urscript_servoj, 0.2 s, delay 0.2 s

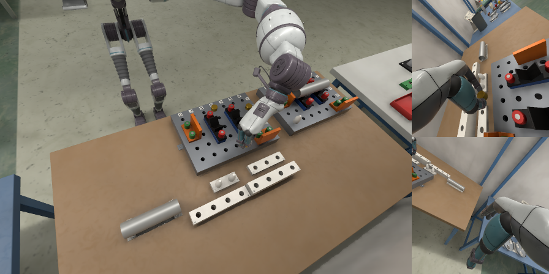R joints 93 89 -29 131 -94 86 -139, 542 -404 316, 0 0 -100, 100 0 0, 119, tips 21 -14 152, 30 130 154, 6 130 155. L joints 126 43 -94 67 115 -56 -51, 940 263 128, 15 4 -99, -43 90 -3, 10, tips 21 -37 153, 23 -79 155, 9 -55 79. Torso joints 352. Base. Camera 1169 -41 674, -45 27 -85, 38 92 9
servoj([1.6150, 1.5550, -0.4996, 2.2827, -1.6480, 1.5018, -2.4195]) # right
rq_move(0) # right
set_thumb([0.021, -0.014, 0.152]) # right
set_index([0.030, 0.130, 0.154]) # right
set_middle([0.006, 0.130, 0.155]) # right
servoj([2.1968, 0.7563, -1.6427, 1.1770, 2.0094, -0.9725, -0.8815]) # left
rq_move(234) # left
set_thumb([0.021, -0.037, 0.153]) # left
set_index([0.023, -0.079, 0.155]) # left
set_middle([0.009, -0.055, 0.079]) # left
set_torso([0.352])
set_base([0.000, 0.000, 0.0000])

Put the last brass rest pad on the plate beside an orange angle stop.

servoj([1.6149, 1.5503, -0.4931, 2.2815, -1.6489, 1.5095, -2.4198]) # right
servoj([2.2699, 0.8668, -1.6589, 1.4643, 1.9968, -0.9768, -0.7818]) # left
rq_move(255) # left
set_thumb([0.024, -0.053, 0.148]) # left
set_index([0.026, -0.062, 0.150]) # left
set_middle([0.009, -0.055, 0.080]) # left
set_torso([0.351])
set_base([0.000, 0.000, -0.0002])
